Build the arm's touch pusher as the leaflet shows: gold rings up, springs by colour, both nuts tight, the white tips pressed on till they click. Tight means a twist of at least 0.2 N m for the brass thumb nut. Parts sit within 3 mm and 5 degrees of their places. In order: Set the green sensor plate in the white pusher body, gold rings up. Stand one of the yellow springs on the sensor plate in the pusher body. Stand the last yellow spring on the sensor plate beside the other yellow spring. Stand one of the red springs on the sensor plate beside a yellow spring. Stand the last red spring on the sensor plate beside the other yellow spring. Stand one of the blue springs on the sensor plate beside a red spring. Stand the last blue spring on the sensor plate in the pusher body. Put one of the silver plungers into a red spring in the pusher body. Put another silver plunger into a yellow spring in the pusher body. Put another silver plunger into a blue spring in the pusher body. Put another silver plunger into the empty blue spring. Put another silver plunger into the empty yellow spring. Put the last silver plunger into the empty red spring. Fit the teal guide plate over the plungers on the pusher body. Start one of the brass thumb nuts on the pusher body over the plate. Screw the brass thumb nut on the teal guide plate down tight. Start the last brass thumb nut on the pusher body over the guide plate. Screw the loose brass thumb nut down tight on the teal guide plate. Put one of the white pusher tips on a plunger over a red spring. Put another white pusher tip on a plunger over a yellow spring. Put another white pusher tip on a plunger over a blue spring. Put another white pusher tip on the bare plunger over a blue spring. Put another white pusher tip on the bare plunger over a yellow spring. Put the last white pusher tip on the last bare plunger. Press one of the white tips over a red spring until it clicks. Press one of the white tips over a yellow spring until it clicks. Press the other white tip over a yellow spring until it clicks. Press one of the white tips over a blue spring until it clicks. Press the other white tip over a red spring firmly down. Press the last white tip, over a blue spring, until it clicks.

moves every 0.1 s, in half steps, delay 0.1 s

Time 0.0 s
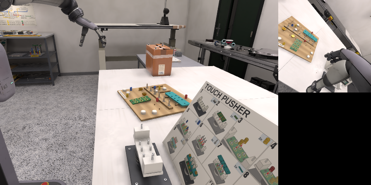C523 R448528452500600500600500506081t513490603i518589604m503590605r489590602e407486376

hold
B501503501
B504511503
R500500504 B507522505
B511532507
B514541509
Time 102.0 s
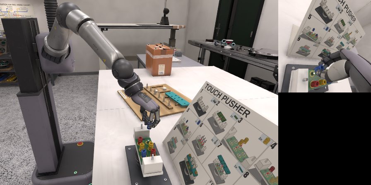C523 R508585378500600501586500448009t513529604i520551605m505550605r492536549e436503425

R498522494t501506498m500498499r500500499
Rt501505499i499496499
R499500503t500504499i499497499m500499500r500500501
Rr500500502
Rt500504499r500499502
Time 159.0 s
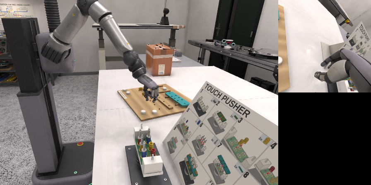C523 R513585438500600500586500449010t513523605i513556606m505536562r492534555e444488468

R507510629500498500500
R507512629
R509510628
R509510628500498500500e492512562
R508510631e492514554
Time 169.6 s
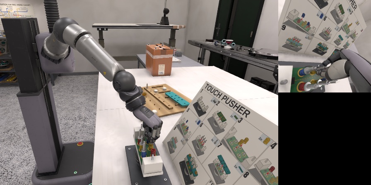C523 R510590369500600500585500447000t512531605i514547606m505537557r492535551e436511419

Re528496524
Re528498524
Re528500524
Re528502526
Re529504528
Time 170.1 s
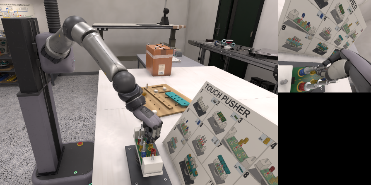C523 R510590369500600500585500447000t512531605i514547606m505537557r492535551e442510425

Re532508529
Rt502505498e532510531
Re535514534
Re539520537
Rt501503499i500497499e535522534
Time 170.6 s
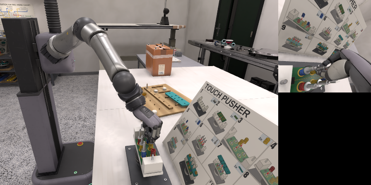C523 R510590369500600500585500447000t513531604i514547606m505537557r492535551e450512433

Rt500501500i500499500
Rt500499500i500501500
Rt500498500i500502500
Rt500497500i500504500
Rt500495500i499507500m500500501
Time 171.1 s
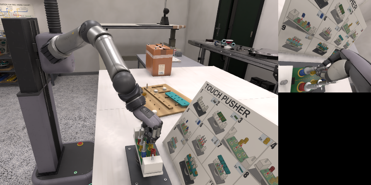C523 R510590369500600500585500447002t513528605i514549606m505537557r492535551e452514436

Rt500494500i499507499m500500502r500499502
Rt500496500m500499503r500499503
Rr500499504
Ri500501500m500500502
hold
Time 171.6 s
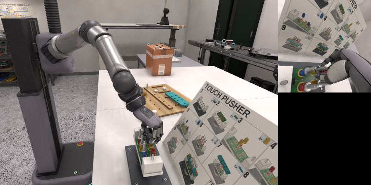C523 R510590369500600500585500447011t513523605i513556605m505536561r492533555e452514436

Rm500501501
R498492501m500500501
R498478501
R499462509500498500500
R500450530500496500500
R501450557500494500500
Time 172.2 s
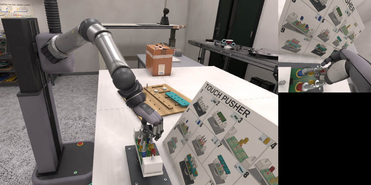C523 R510585370500600500585500448011t513523605i513556605m506536562r492533555e452510438

R502468589500492500500
R501490612500490500500
R502504625500488500500e485442554
R500508627500486500500e481448549
R500508627500486500500e479454543
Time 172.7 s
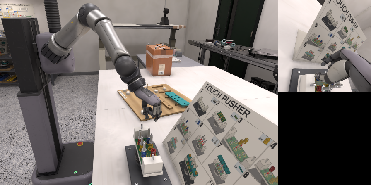C523 R511582394500600499589499454011t513523605i513556605m506536562r492533555e448497449

R500510627500486500500
R501510629501488502500
R501510629501488502500
R501510629501488502500
R500510627502486499500
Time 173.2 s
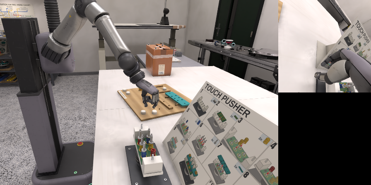C523 R511585423500600499593500463011t513523605i513556605m506536562r492533555e442488455

R500510627502486499500
R502508626502486499500
R503508628500488500500e500500500
R503508628500488500500e509504514
R501510629500488500500
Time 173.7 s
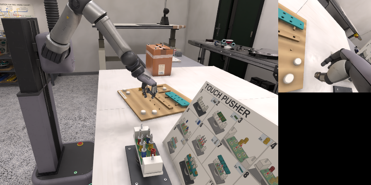C523 R512587451500600499596500473011t513523605i513556605m506536562r492533555e440487452

R500510627500486500500
R500510627500486500500
R503510628502486499500
R503510628502488499500
R502510626502488499500e521512565
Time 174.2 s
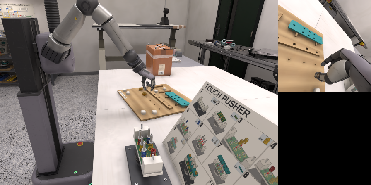C523 R512589480500600500599499483011t513523605i513556605m506536562r492533555e444488465

R500510627500486500500e519516565
R501508629500486500500e519520559
R501510629500486500500e519526555
R501510629500488500500
R500510627500488500500
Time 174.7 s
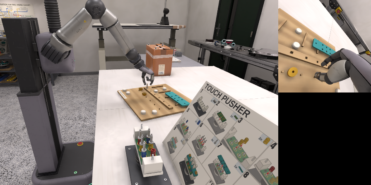C523 R513592508500600499600500493011t513523605i513556605m506536562r492533555e449493478

R500508625502488499500
R502508620502488499500
R501512606502488499500
R500522578
R498528549500494500500
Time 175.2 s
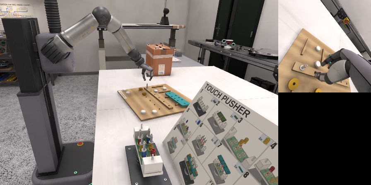C523 R513595533500600500600500501011t513523605i513556605m506536562r492533555e452501490

R499522522
hold
hold
R498498501
hold
hold
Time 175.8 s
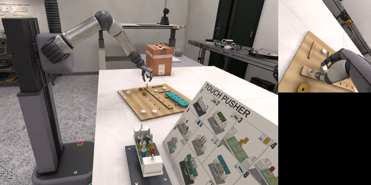C523 R513598536500600500600500503011t513523605i513556605m506536562r492533555e453504492

hold
R499498498
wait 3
R498520501
R498540501502500499500
R498552501
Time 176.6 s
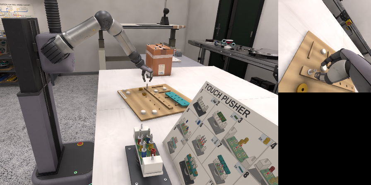C523 R513600536500600500600500503011t513523605i513556605m506536562r492533555e453506493

R501548502e506528523
R501530502
hold
hold
hold
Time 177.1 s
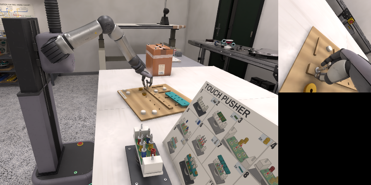C523 R513608536500600500600500503011t513523605i513556605m506536562r492533555e454510496

Rt500505500i500496500
Rt500506500i500495500
Ri500495500
Rt500505500i500495500
Rt500505500i501495500
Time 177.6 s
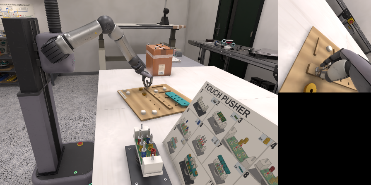C523 R513608536500600500600500503002t513529605i513551606m506536562r492533555e454510496

Rt500505500i501495500
Rt500501500i501494500
Rt500505498i500496498
R498498501i501496498m500500498r500500498
R498484501t501509498i501494498
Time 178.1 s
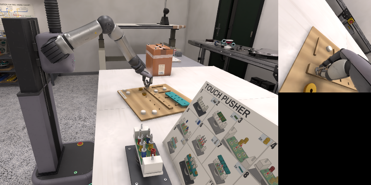C523 R513608536500600500600500503000t512531605i513548606m506536562r492533555e454510496

R499466496m500500497r500500497
R501444478500502500500
R504432456500506500500
R511438422500508500500t501506498m500501498r500501499
R516454395500510500500
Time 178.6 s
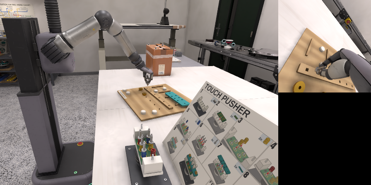C523 R514597529501600500600499500000t513532605i514548606m506536558r492534552e452501489

R519466379500512500500
R519470374498512501500
R517470375498512501500e487472428
R517470373498512501500e485476429
R517470373500512500500e483480428
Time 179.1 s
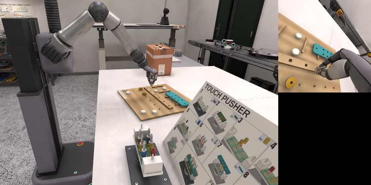C523 R519590501500600500600500491000t513532605i514548606m506537557r492534551e450494472

R517470373500512500500
R515472374500512500500
R512472373498514501500
R510472371498514501500
R508472372500514500500
